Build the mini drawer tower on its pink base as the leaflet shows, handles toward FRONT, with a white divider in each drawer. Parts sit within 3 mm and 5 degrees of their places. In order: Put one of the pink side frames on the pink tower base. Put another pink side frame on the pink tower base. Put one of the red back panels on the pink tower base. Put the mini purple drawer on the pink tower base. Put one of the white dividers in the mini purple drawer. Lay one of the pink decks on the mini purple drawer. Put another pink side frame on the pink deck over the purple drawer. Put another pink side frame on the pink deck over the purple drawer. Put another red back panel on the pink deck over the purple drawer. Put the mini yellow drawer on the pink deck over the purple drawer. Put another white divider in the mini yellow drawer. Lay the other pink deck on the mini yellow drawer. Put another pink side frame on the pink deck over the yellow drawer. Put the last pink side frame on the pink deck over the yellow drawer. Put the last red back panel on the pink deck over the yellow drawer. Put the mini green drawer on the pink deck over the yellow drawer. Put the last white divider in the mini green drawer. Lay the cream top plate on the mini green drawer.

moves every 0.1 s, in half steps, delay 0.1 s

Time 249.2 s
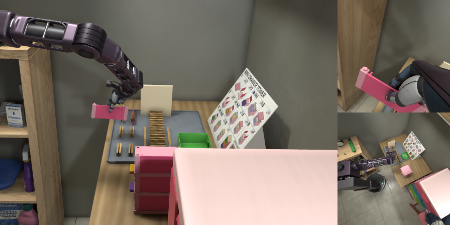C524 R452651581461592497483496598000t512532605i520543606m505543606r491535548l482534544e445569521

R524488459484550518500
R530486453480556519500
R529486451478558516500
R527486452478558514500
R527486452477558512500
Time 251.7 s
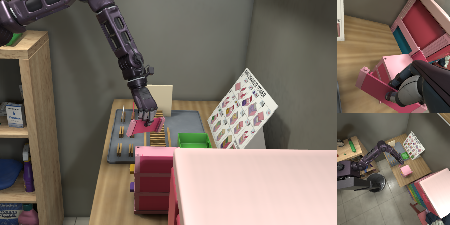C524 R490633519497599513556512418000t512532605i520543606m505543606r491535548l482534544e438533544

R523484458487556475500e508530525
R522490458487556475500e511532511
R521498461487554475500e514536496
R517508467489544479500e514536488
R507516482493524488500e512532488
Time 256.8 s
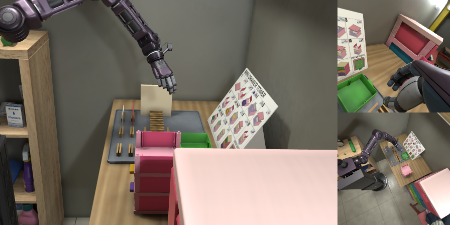C524 R508624570524597502536493407019t513524604i520555605m505555605r492534555l482533550e439537587

hold
hold
hold
R497498499
hold
hold
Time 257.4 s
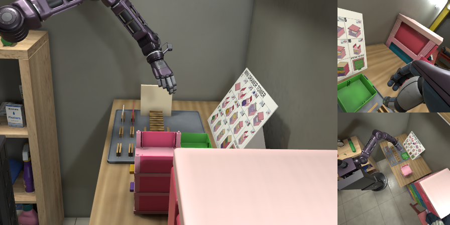C524 R509624569524597502536493407019t513524604i520555605m505555605r492534555l482533550e439537586

R495502498
R482516484496498510500
R464532465491498521500
R444554445487498531500
R430570432485496541500
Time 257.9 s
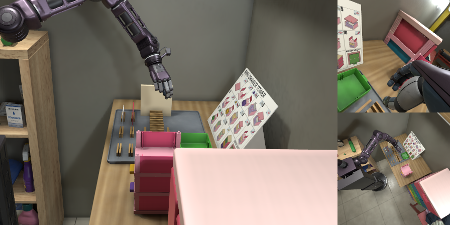C524 R504629565515599499538493408019t513524604i520555605m505555605r492534555l482533550e440538585

R423576426483494546500
R422576427483494546500
R414576434483490548500
R405576444484486550500
R397574456487482551500
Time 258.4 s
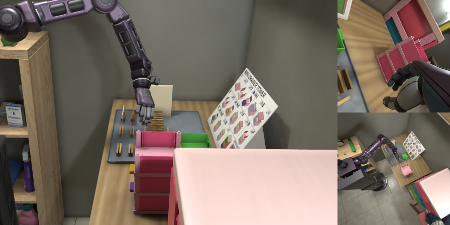C524 R483648546476596483546496411019t513524604i520555605m505555605r492534555l482533550e447547577

R397570472490476550500
R414560508499464535500
R442542544511456517500e498514512
R489514578524460490500
R536486596535470470500
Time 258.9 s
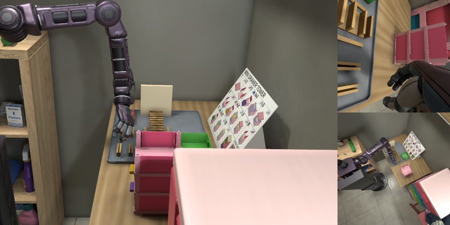C524 R462663547456585471569511429019t512524604i520555605m505555605r492534555l482533550e450557574

R559472603542478461500
R560468607547482461500
R552474615545478464500e498474490
R541484619541472470500e520492444
R525498626536466472500e532522426
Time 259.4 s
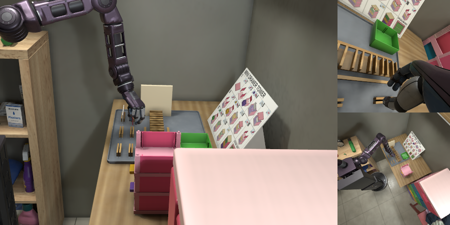C524 R477657575489599499586509449019t512524604i520555605m505555605r492534555l482533550e445547581

R507508630529462475500e529550445
R490512636521460478500
R478512635515460479500
R470508634512460478500
R463506628510462478500
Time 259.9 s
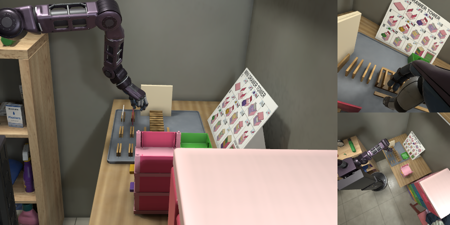C524 R476659609504598519598499482019t512524604i520555605m505555605r492534555l482533550e451558570

R465514612509468479500
R471526590508474484500
R480532556504484490500
R490530522
R496520502
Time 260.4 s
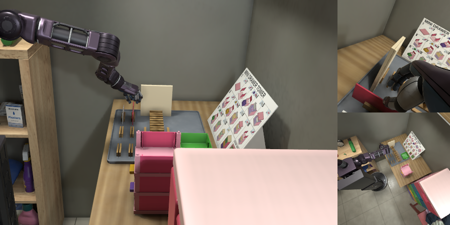C524 R470664632512596526599487504019t512524604i520555605m505555605r492534555l482533550e450585565

hold
R497500499
hold
hold
R499516498
R499534498
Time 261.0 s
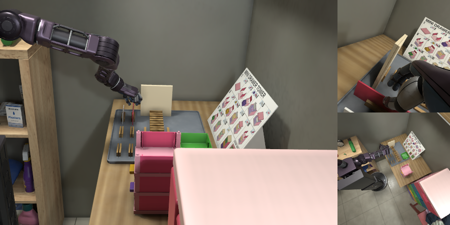C524 R470666632512596526599486504019t512524604i520555605m505555605r492534555l482533550e449589565

R499544498
R499540498
R498524496
R497508499
hold
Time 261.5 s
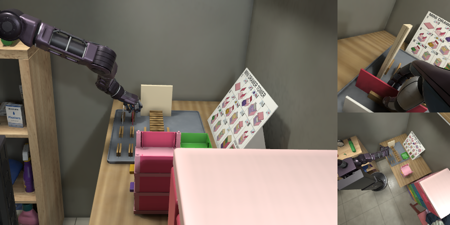C524 R470675632512596526599486504019t512524604i520555605m505555605r492534555l482533550e446597564

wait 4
R500498500
hold
hold
hold
Rt500505500i500496500m500495500
hold
Rt500505500i500496500m500495500
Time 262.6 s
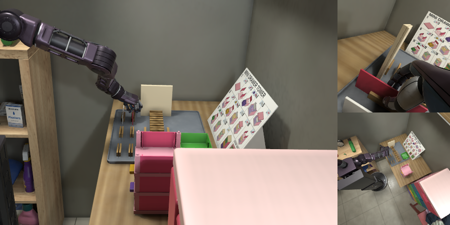C524 R470675632512596526599486504017t513524605i520554605m505554605r492534555l482533550e446597564

Rt500505500i500495500m500495500
Rt500505500m500495500
Rt500505500i500495500m500495500
Rt500505500i500495500m500495500
Rt500502500i500495500m500495500
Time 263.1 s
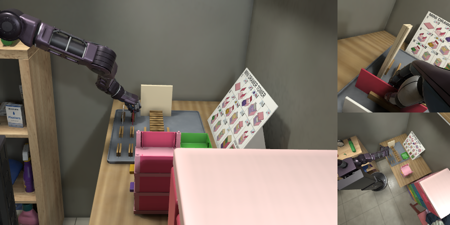C524 R470675632512596526599486504002t513532605i520547605m505546605r492534555l482533550e446597564

R497492499t500503499i499499499m500498499
R497480499t501509497i499498499m499497498r500500498l500500499
R500458500t501510496l500500498
R498432501t501510497i499496499m499496498r500500497l501500498
R496410486500494500500m500495498l501500498
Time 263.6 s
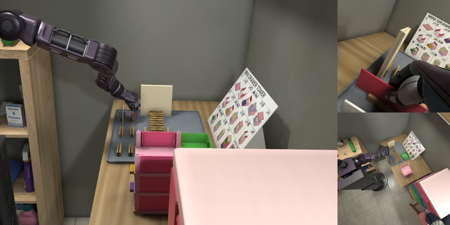C524 R470671632512596526599486504000t513533605i520546606m505545606r492534554l482533549e448593564

R490398465500482500500i499495498r500500498l501500498
R479400444500470500500r500500498l500500498e500288546
R470406424498462501500e478306531
R476418417498466501500r500500498l500500498e476356490
R483438429499474503500e483408466
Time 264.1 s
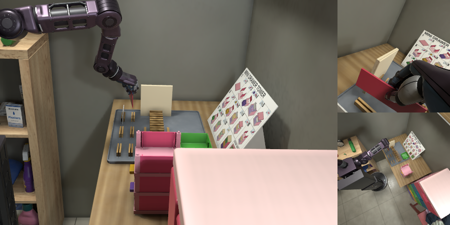C524 R467647622508595529596485523000t513533605i520545605m506544606r492534551l482533546e450552570

R490464454499484503500e491450469
R494486481r500501499l500501499e496480486
R497496497498498501500e498496496
hold
hold
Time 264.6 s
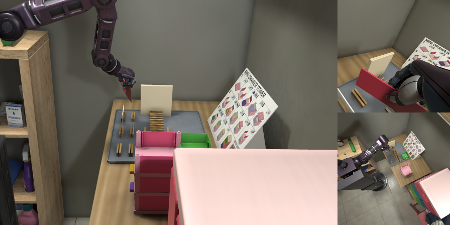C524 R465638612503596529593487535000t513533605i520545605m506544606r492534549l482534544e448539565

Rr500501499l500501500
hold
B500499497
B500495489
B500490478
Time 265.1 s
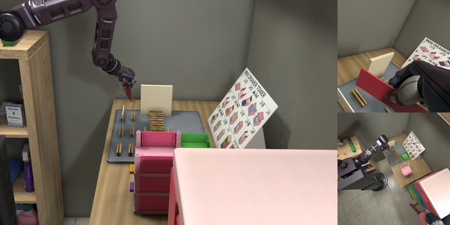C524 R465638612503596529593487535000t513533605i520545605m506544606r492536548l482535544e448539565

B501484466
B501479454
B500475445
B500471437
B500468431
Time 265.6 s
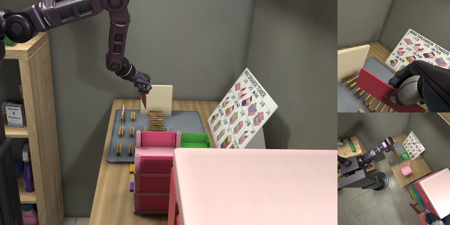C524 R485639594507596528597487521000t513533605i520545605m506544606r492536548l482535544e461539550

R497498499 B499466425
B499466424
B499465423
B500466424
B500467428
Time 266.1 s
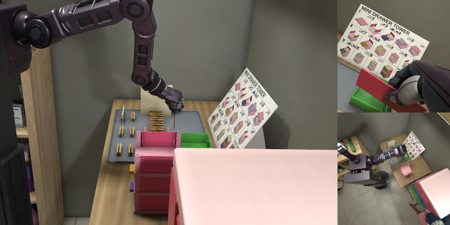C524 R516638552514596525599487494000t513533605i520545605m506544606r492536548l482535544e481539516

B500470433
B500473440
B500477449
B500481459
B500486471
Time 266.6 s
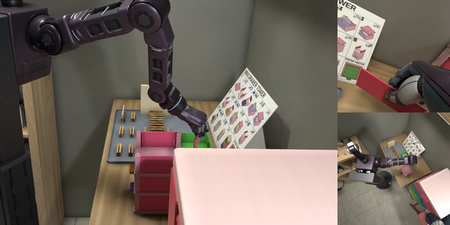C524 R532638510520596521595487470000t513533605i520545605m506544606r492536548l482535544e489539484

B500492482
Ri499497499m499495497
hold
hold
hold
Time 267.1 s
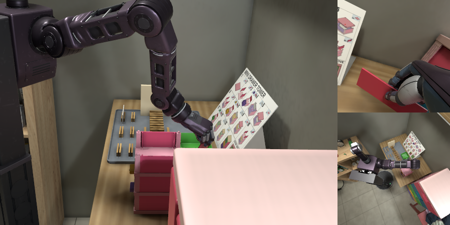C524 R534638499521596520593487465000t513533605i520545605m505544605r492536548l482535544e490539475

hold
hold
hold
hold
R499468503e484476494
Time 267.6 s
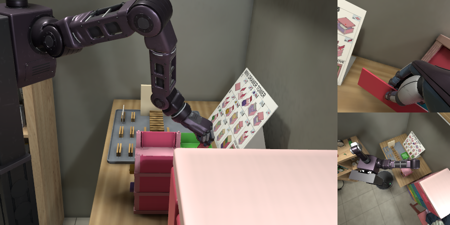C524 R534638499521596520593487465000t513533605i520545605m505544605r492536548l482535544e490539476

R499434503e465450484
R498398501e442426476
R493382499494498502500e427418476
R478400494478488505500e433424491
R463436489463476511500e448438506
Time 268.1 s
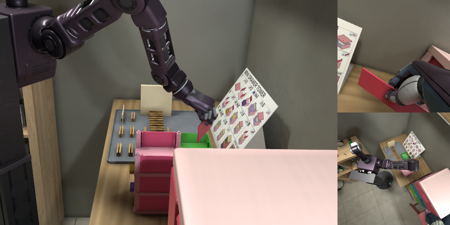C524 R534618499520596517593486466000t513533605i520545605m505544605r492536548l482535544e480525472

R444470480465462515500
R431490470479452517500
R429496465509454511500t500509497m500496498
R438502465534462503500
R452530473539472499500
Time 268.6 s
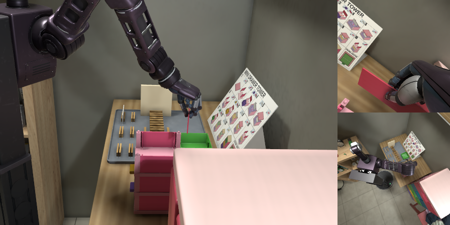C524 R519612492508599510600492502000t513533605i520545605m505544605r492536548l482535544e463515466

R469554483530482498500
R488552498515492500500
R499538507
R500518506500500500500
hold
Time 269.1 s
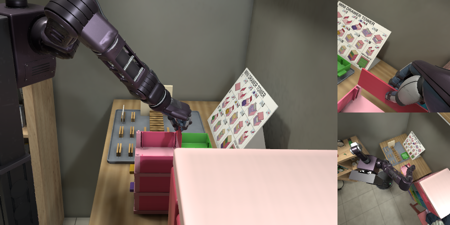C524 R513622490506596528599490511000t512533605i520545605m505544605r492536548l482535544e451534445

R498498501
hold
hold
hold
hold
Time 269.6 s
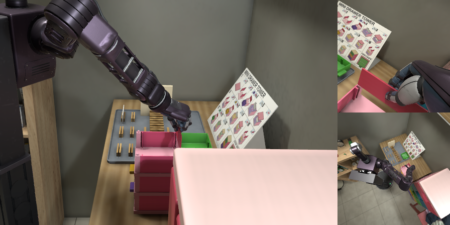C524 R513622489507596528599490511000t512533605i520545605m505544605r492536548l482535544e451535445

R500500504
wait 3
R499506503501502502500
R499512503
R499514503499502503500
R499512503
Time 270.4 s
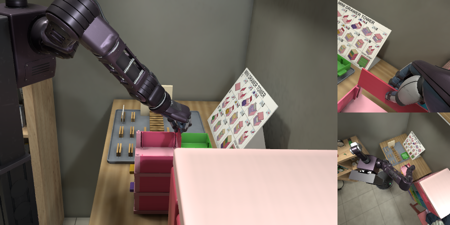C524 R513624490506596529599490510000t512533605i520545605m505544605r492536548l482535544e452536445

R497512503
R497512503
R499508503e506508500
Re505502502
hold
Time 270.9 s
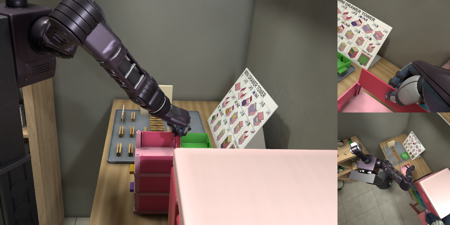C524 R513627490506596528599491510000t512533605i520545605m505544605r492536548l482535544e453538445

hold
hold
R499504503
R499512503
R499526503
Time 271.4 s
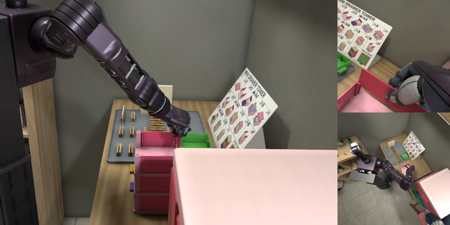C524 R513627490506596528599491510000t512533605i520545605m505544605r492536548l482535544e454538445

R500534504
R499536503
R499534503
R499526503
R499518503
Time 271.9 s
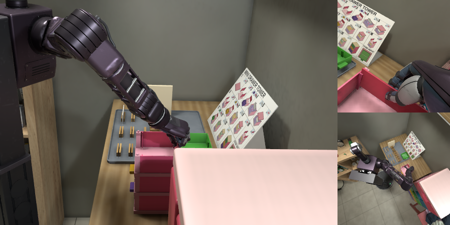C524 R513636490506596528599491510000t512533605i520545605m505544605r492536548l482535544e456546443

hold
hold
R499500503
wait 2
Rt499509497m500497499
Rt500504499i500498500m500498500
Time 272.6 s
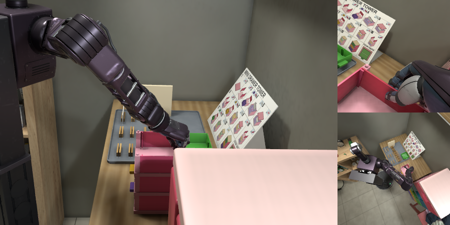C524 R513638489506596528599491510000t512533605i520545605m505544605r492536548l482535544e456548442

R499502503t500499500i500501500m500501500
Rt500497500i500502500m500502500
R499498503t500496499i500504499m500504499
R499476503t500489499i500511499m500512499r500500501l500500501
R501452508499498498500t500488500i500512500m500513500r500498503l500500502
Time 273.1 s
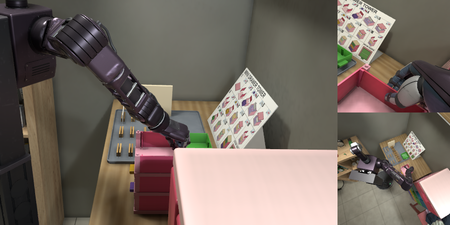C524 R513637489506596528599491510005t512530605i520548605m505547605r492536548l482535544e456549442

R502440532497486499500t500491500l500498504
R505444554495474498500r500498503l500499503
R505460563495470498500r500499503
R505476559497472497500r500500502l500500501
R504488535497482499500r500500502l500500501
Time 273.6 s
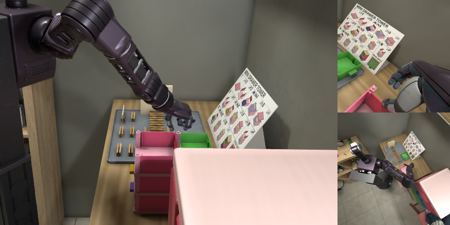C524 R514625499502597526596491527027t512520604i520559605m506559605r492533553l482534548e459537447

R502496514r500501502l501499502
hold
hold
B500499500
B496493501
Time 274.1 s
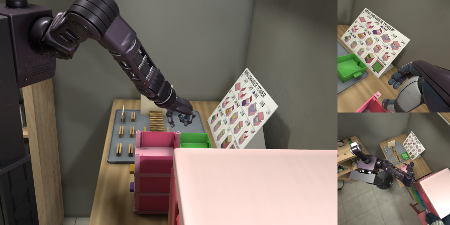C524 R514624502501597525594490532027t512519604i520559605m506559605r492534555l482533550e461536449

B490481502
R501500497 B484467502
B479458503
B477455503
B478457503
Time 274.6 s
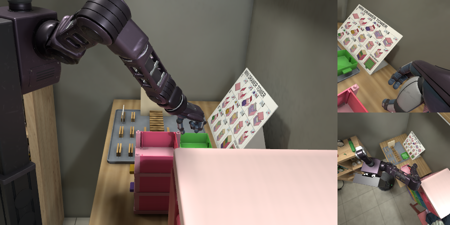C524 R523624488501597525594490533027t512519604i520559605m506559605r492534555l482533550e469536438

B482463503
B487474502
B494487501
hold
hold
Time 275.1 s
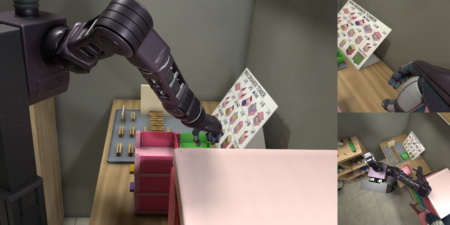C524 R531624475501597525594490533027t512519604i520559605m506559605r492534555l482533550e479535422

hold
hold
hold
hold
hold
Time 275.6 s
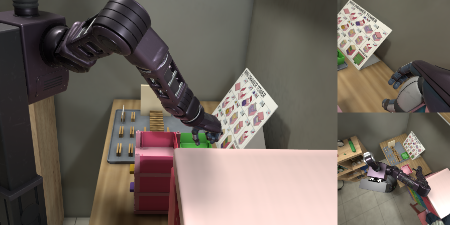C524 R531624475501597525594490533027t512519604i520559605m506559605r492534555l482533550e479536422

hold
Re495510493
Re489520485
Re485526480
Re483528481
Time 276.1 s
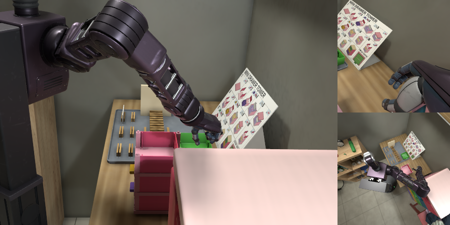C524 R531624476501597525594490533027t512519604i520559605m506559605r492534555l482533550e478537421

Re483532481
Re481534480
Re481538480
R501500502e481542482
Re475550478
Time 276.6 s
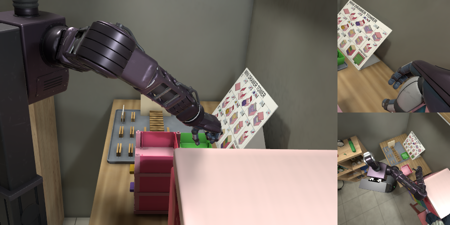C524 R531624476501597525594490533027t512519604i520559605m506559605r492534555l482533550e473546415

Re474562479
Re469572478
Re469584483
Re478564490
hold
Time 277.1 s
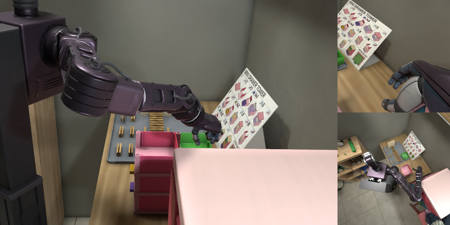C524 R531624476501597525594490533027t512519604i520559605m506559605r492534555l482533550e465563410

hold
R499500503
hold
hold
R501508519498492505500
R505520543496480512500
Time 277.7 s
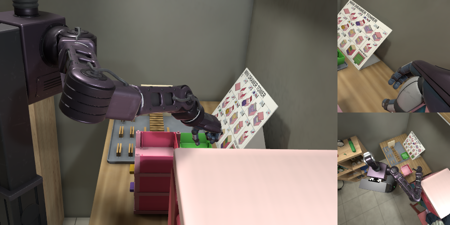C524 R531624476501597525594491534027t512519604i520559605m506559605r492534555l482533550e464566410

R509536574496466521500e601478538
R511550599496452526500e627486560
R511558615495444524500e635502580
R510560622494442518500e628522594
R509560624496440506500
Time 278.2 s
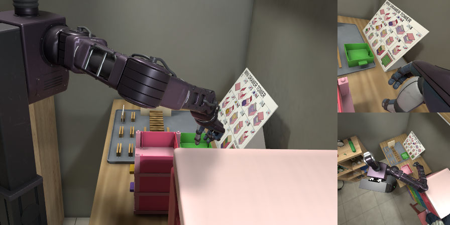C524 R533636497475595516575509566027t512519604i520559605m505559605r492534555l482533550e490563422

R507560625498438496500
R505560620504440488500
R502560618507442480500
R503556610512446471500
R500554604516448465500
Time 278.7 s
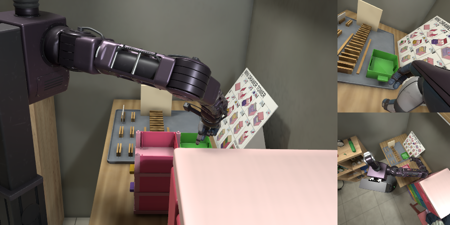C524 R534652527477597503532504595027t512519604i520559605m505559605r492534555l482533550e514571451

R500554593518452464500
R498556579518458466500
R498550553513472475500
R499538522507488486500
R500518504
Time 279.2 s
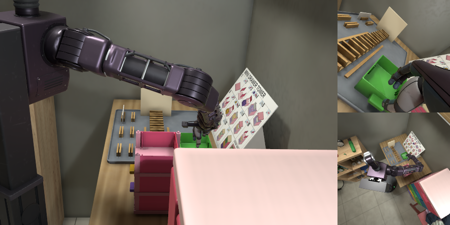C524 R535665547499599512496488599027t512519604i520559605m505559605r492534555l482533550e519583470

R499506498
hold
hold
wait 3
R496498500
R495498498
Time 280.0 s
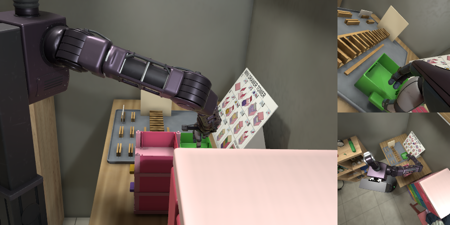C524 R535667547500599513496487599027t512519604i520559605m505559605r492534555l482533550e518586471

hold
hold
hold
R498516501
R498532501
R498542501498498501500
